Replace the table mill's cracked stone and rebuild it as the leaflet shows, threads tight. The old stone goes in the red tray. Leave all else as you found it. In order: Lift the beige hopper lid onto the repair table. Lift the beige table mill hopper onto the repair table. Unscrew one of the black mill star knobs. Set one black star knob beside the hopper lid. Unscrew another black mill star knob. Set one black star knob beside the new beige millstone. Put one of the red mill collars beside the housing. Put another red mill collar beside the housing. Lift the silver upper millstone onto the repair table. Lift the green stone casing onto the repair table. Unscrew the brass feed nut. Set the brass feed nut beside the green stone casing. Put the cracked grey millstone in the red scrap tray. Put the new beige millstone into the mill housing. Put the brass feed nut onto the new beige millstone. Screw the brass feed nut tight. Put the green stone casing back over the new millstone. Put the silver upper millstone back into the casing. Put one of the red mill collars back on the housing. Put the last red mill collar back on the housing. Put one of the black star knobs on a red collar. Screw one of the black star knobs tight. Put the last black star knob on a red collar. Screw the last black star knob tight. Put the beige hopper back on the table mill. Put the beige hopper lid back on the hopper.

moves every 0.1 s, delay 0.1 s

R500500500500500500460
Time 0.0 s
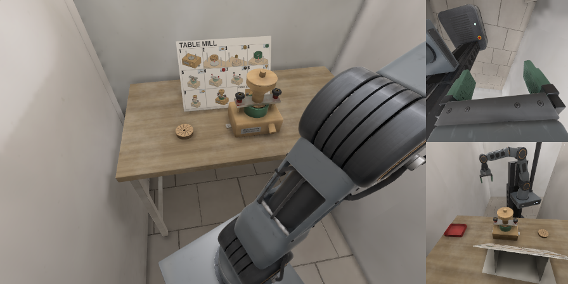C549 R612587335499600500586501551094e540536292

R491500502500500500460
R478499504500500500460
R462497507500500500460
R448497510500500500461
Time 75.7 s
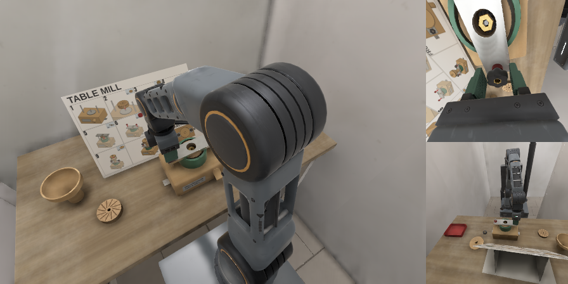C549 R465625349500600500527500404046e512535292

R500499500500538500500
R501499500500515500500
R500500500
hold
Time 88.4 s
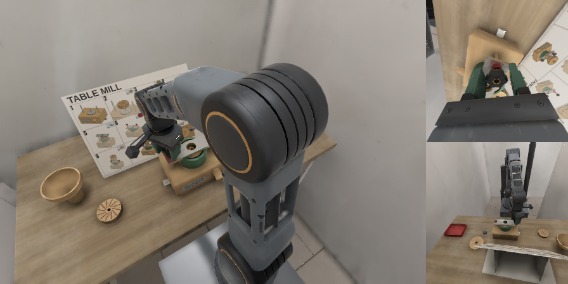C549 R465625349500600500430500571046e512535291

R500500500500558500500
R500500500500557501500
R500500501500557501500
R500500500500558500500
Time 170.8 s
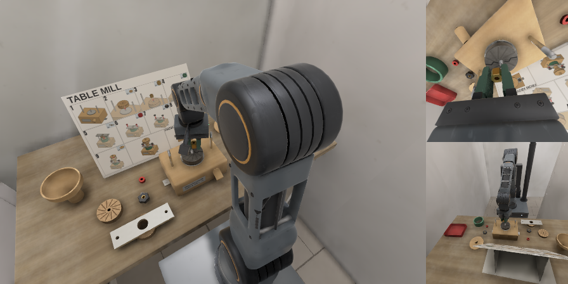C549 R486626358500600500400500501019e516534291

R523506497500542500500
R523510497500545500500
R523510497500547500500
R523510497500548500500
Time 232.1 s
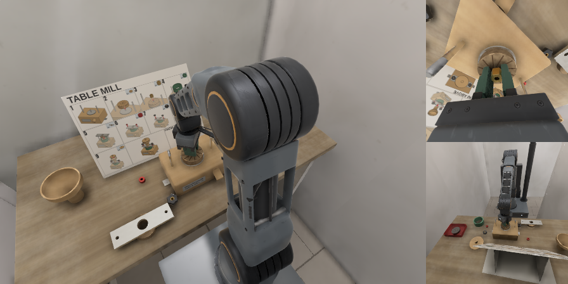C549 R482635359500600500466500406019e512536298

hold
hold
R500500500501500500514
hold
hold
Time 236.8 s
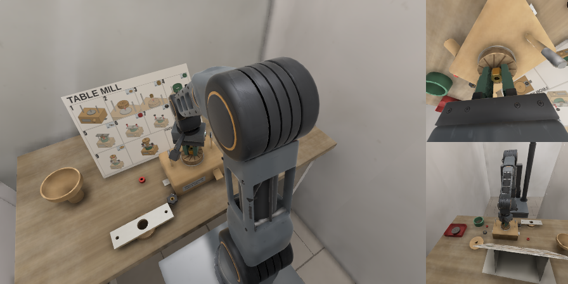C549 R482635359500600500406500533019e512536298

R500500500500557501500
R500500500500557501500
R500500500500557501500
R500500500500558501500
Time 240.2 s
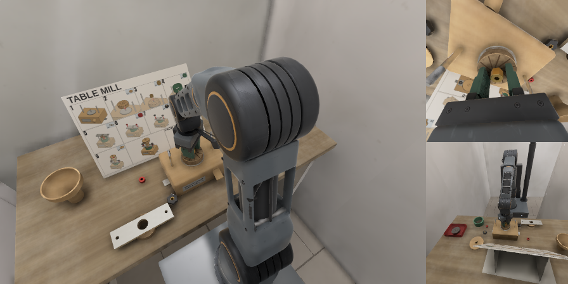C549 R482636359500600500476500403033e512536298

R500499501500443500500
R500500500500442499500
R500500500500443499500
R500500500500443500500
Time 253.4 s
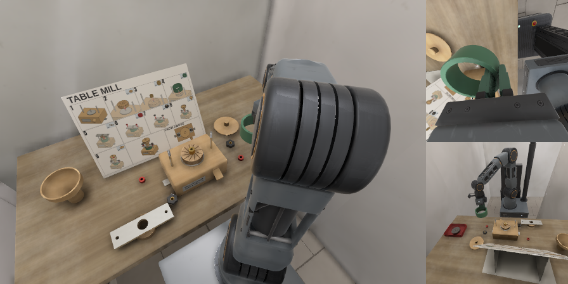C549 R529616359501600500552499415011e521533283

R439484487
R439485487
R439485487
R438485487
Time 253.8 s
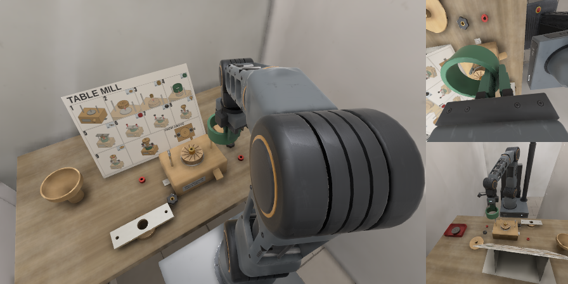C549 R503609353501600500552499415011e522534275

R445497488
R458515491
R474530495
R488538498
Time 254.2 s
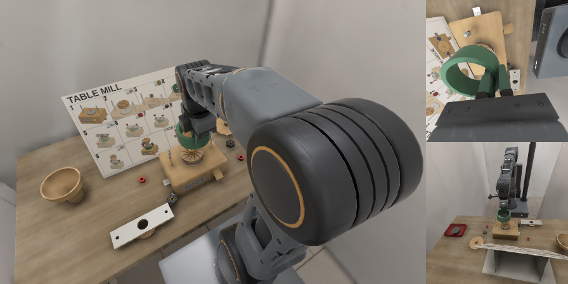C549 R488614350501600500552499415011e522533279

R497537499
R500529500501500501500
R500518500
R500508500
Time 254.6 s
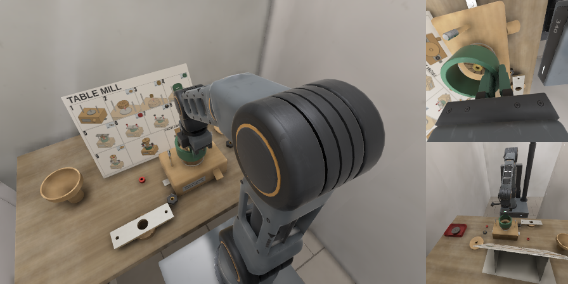C549 R487627350500600500552500415011e519533284

hold
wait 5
R500501500
R500503500
R500505500
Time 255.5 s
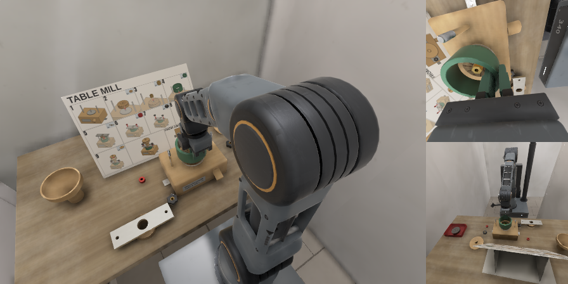C549 R487628350500600500552500415011e519534285

R500505500
R500505500
R500505500
R500506500
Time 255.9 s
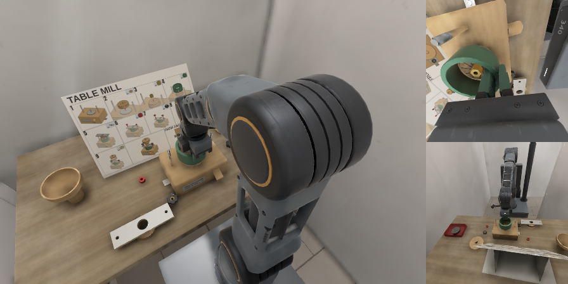C549 R487631350500600500552500415011e518534286

R500506500
R500505500
R500505500
R500504500
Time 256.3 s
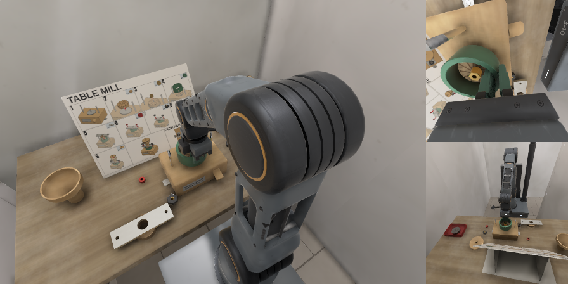C549 R487634350500600500552500415011e517534288

R500503500
R500502500
R500502500
R500502500
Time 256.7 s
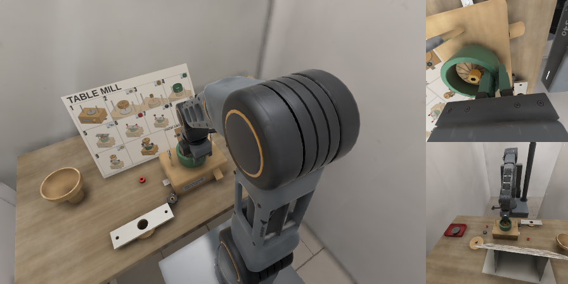C549 R487635350500600500552500415011e517534289

R500502500
R500502500
R500503500
hold
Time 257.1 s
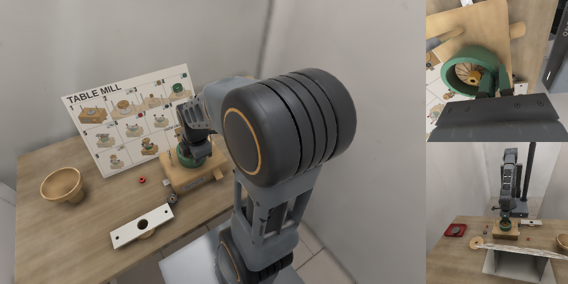C549 R487636350500600500552500415011e517534289

hold
R500500500
hold
hold
hold
R500500500500500500521
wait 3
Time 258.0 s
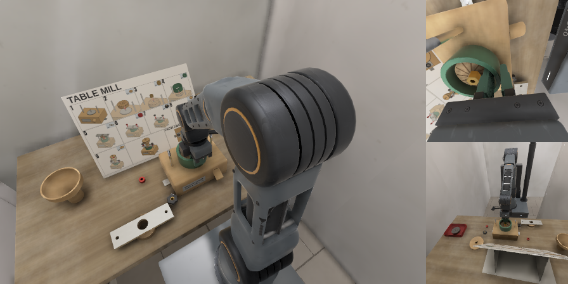C549 R487636350500600500552500415029e517534289

hold
hold
R500496500
R500486500
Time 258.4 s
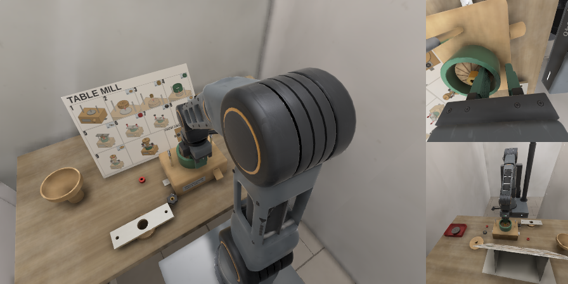C549 R487635350500600500552500415032e517534289

R499475498
R495464494
R487466486
R474487473
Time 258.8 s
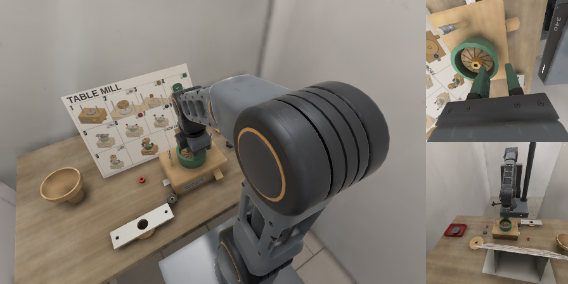C549 R485622347500600501552501415032e521533280

R464507462
R460517457
R460521456
R460522456499500501500
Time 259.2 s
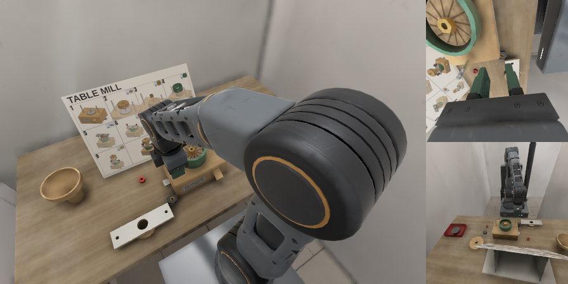C549 R468627329501600501552500415032e522533280

R460522457
R461522457
R465526461
R473532471
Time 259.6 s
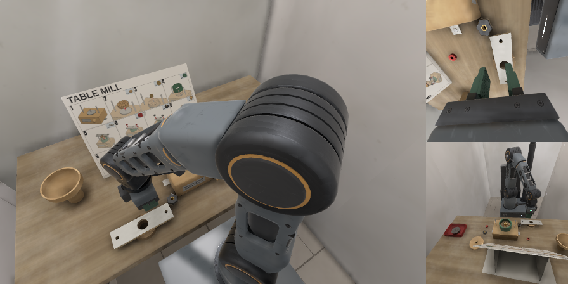C549 R452637311501600501552500415032e513534284

R483534482
R492529491
R498520497
R500509499
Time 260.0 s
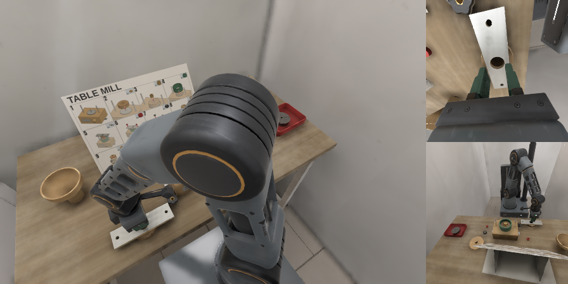C549 R448649306501600500552500415032e501536287

hold
R500500500
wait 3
R500500500500500500534
hold
hold
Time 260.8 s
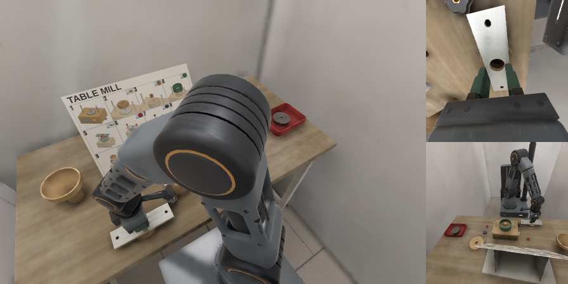C549 R448650306500600500552500415032e501536287

hold
hold
hold
hold
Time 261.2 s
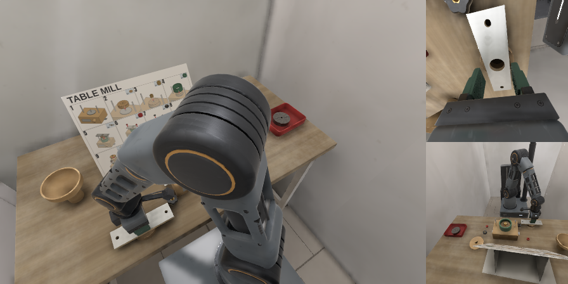C549 R448650306500600500552500415065e501536287

hold
R500504500
R500512500
R500518500
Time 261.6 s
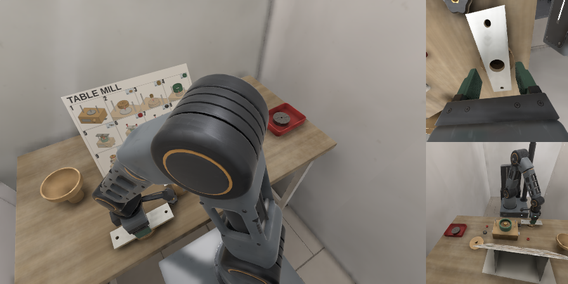C549 R448652306500600500552500415066e499537288

R500518500
R501513500
R500506500
R500501500
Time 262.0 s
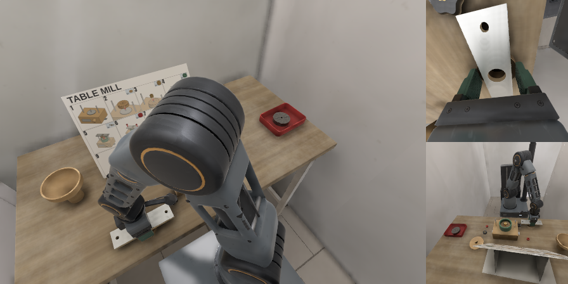C549 R448658306500600500552500415066e494539290

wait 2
R500500500500500500460
R500500500500500500460
R500500500500500500460
hold
R500500500500500500460
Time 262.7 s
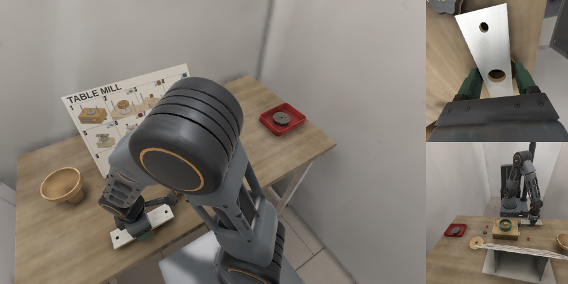C549 R448658305500600500552500415056e494539290

R500500500500500500490
R500497500500500500490
R500489500500500500490
R500477500
